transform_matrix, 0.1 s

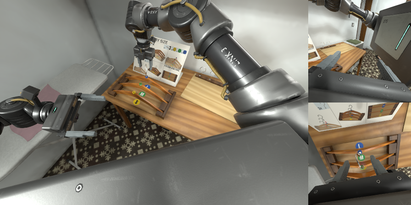R 662 -84 215, 0 0 -100, -59 -81 0, 63. L 299 131 347, -20 -97 -12, -98 21 -6, 110. Base. Camera 118 -15 645, 52 -12 -84, -22 -97 0
right matrix: 0.806 -0.592 -0.001 0.662 -0.592 -0.806 -0.001 -0.084 0.000 0.001 -1.000 0.215; gripper: 0.063
left matrix: -0.084 -0.975 -0.204 0.299 -0.108 0.213 -0.971 0.131 0.991 -0.060 -0.123 0.347; gripper: 0.110
base: 0.000 0.000 0.000

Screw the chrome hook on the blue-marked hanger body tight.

right matrix: 0.990 -0.141 -0.001 0.662 -0.141 -0.990 -0.001 -0.084 0.000 0.001 -1.000 0.215
left matrix: -0.085 -0.975 -0.204 0.299 -0.108 0.213 -0.971 0.131 0.991 -0.061 -0.123 0.347
